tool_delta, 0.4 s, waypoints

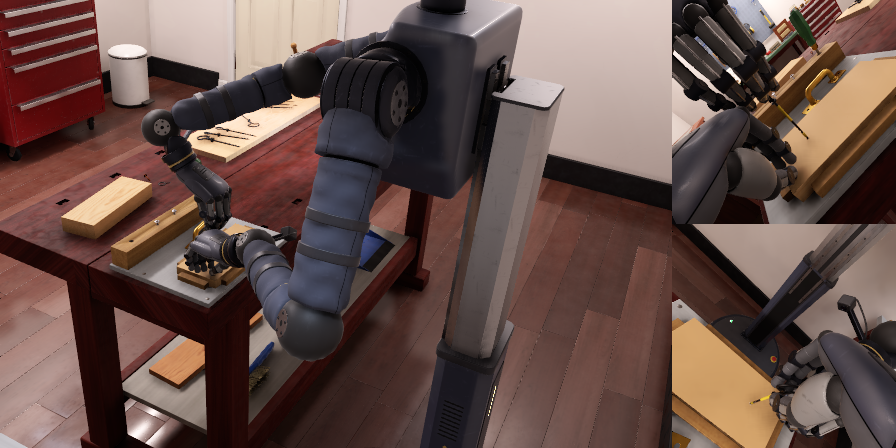R -205 730 1249, -1 100 2, 95 2 -30, 4, tips 15 36 124, 21 55 125, 4 56 126, -12 55 122, -28 56 109. L -201 811 1196, -26 92 28, 63 38 -68, 1, tips 15 -40 124, 21 -55 126, 4 -55 125, -12 -56 122, -28 -58 109. Base. Camera 848, 4 50 87, 100 -7 0

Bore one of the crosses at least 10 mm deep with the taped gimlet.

R503499505499500527496t500507500i500495500m500502500r500501499l500498500 L500504507499500500517t500517504i500500500m500500500
